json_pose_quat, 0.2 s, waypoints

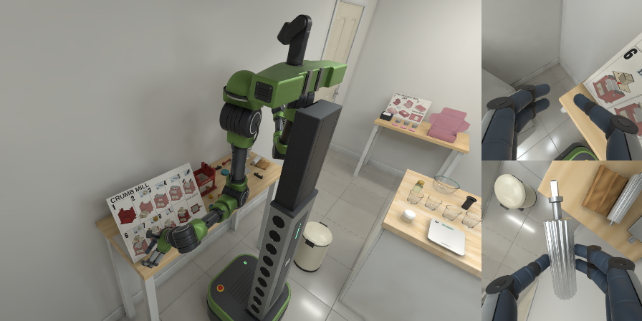R 302 -596 178, 3 -4 -100, 76 65 0, 28, tips 0 -22 144, 12 23 146, -12 23 146. L 171 591 124, 41 50 -77, 78 -63 0, 32, tips 0 25 145, 12 -24 146, -12 -24 147. Base. Camera -421 886 981, 49 -69 -53, -76 -64 11
{"right": {"position": [0.302, -0.596, 0.178], "rotation": [0.023, 0.421, 0.907, -0.013], "gripper": 0.028, "thumb": [0.000, -0.022, 0.144], "index": [0.012, 0.023, 0.146], "middle": [-0.012, 0.023, 0.146]}, "left": {"position": [0.171, 0.591, 0.124], "rotation": [0.147, -0.849, -0.403, -0.309], "gripper": 0.032, "thumb": [0.000, 0.025, 0.145], "index": [0.012, -0.024, 0.146], "middle": [-0.012, -0.024, 0.147]}, "base": [0.000, 0.000, 0.000]}

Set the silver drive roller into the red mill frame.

{"right": {"position": [0.331, -0.557, 0.197], "rotation": [0.020, 0.327, 0.945, -0.013], "gripper": 0.013, "thumb": [0.000, 0.003, 0.134], "index": [0.012, 0.000, 0.137], "middle": [-0.012, -0.001, 0.137]}, "left": {"position": [0.170, 0.591, 0.124], "index": [0.012, -0.025, 0.146]}}
